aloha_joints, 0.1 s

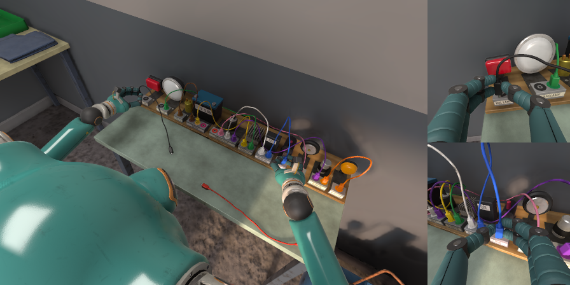R joints 21 54 -26 115 -163 34 -51, 546 -234 92, 86 32 -39, 35 -94 1, 7, tips 0 -12 144, 12 11 146, -12 13 146. L joints 4 34 9 104 -150 23 -99, 545 436 89, 98 1 -21, -4 -97 -23, 7, tips 0 12 144, 12 -12 146, -12 -13 146. Torso joints 477. Base. Camera 12 -221 729, 57 29 -77, 50 -86 5
[0.073, 0.588, 0.164, 1.818, -2.619, 0.407, -1.724, 0.06, 0.000, 0.012, 0.144, 0.012, -0.012, 0.146, -0.012, -0.013, 0.146, 0.359, 0.943, -0.448, 2.013, -2.846, 0.598, -0.898, 0.06, 0.000, -0.012, 0.144, 0.012, 0.011, 0.146, -0.012, 0.013, 0.146, 0.477, 0.000, 0.000, 0.000]

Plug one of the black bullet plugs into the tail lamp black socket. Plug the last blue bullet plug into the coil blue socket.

[0.127, 0.536, 0.155, 1.699, -2.529, 0.261, -1.790, 0.00, 0.000, 0.004, 0.141, 0.012, -0.006, 0.144, -0.012, -0.004, 0.143, 0.325, 0.778, -0.362, 1.924, -2.857, 0.522, -1.161, 0.00, 0.000, -0.001, 0.139, 0.012, 0.002, 0.143, -0.012, 0.003, 0.142, 0.477, 0.000, 0.000, 0.000]
